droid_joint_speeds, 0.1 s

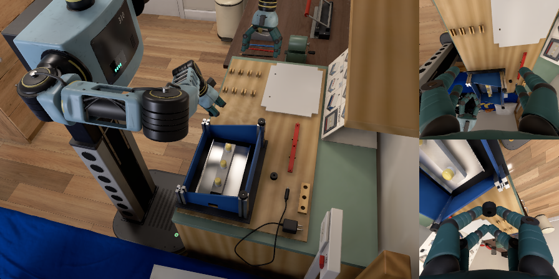R joints 92 6 -118 113 -122 51 152, 332 102 978, 20 34 -92, -86 51 -1, 18, tips 19 -17 131, 19 18 131, -19 4 130, -19 -7 130. L joints 73 76 -79 98 -75 79 12, 445 328 1060, -5 -35 -93, 99 -13 0, 100, tips 19 58 131, 19 -58 131, -19 -58 131, -19 58 131. Torso joints 834. Base. Camera 588 -615 1793, -23 56 -79, 96 27 -9

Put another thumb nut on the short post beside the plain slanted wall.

[-0.37, -0.02, -0.01, -0.16, -0.28, 0.09, -0.04, 0.97, 0.000, 0.000, 0.000, 0.000, 0.000, 0.000, 0.000, 0.000, 0.000, 0.000, 0.000, 0.000, -0.01, -0.01, -0.01, 0.00, -0.01, -0.01, 0.00, 0.10, 0.000, 0.000, 0.000, 0.000, 0.000, 0.000, 0.000, 0.000, 0.000, 0.000, 0.000, 0.000, 0.007, 0.000, 0.000, 0.00]
